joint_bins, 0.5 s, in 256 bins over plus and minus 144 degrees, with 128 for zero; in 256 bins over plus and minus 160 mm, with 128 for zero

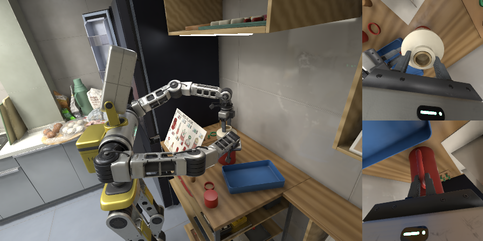R joints 84 5 -100 51 118 -48 -45, 578 89 962, 12 60 -79, -98 20 0, 14. L joints 109 15 -128 49 -54 80 162, 596 177 1062, 0 0 -100, 68 74 0, 57. Torso joints 469. Base. Camera 303 -751 1630, 3 89 -46, 99 -9 -12

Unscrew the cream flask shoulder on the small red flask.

128 128 128 128 128 128 128 2 128 128 128 128 128 128 128 175 128 128 128 128
